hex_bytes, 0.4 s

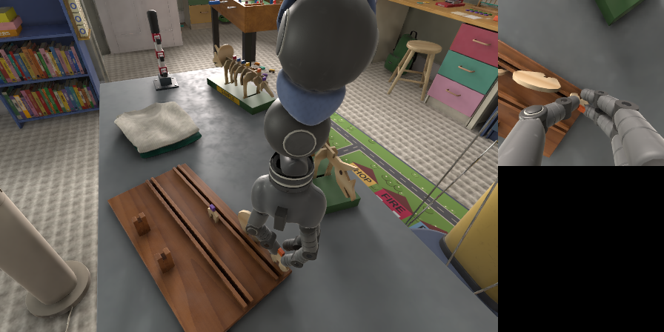R 68 439 264, 3 100 -1, 94 -3 -35, 2, tips 0 -14 176, 15 9 177, -15 13 178. Camera 500, 1 67 74, 100 -2 0

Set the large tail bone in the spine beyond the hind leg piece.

91E7D45CE7FF809724FFB800800800800800800800800800
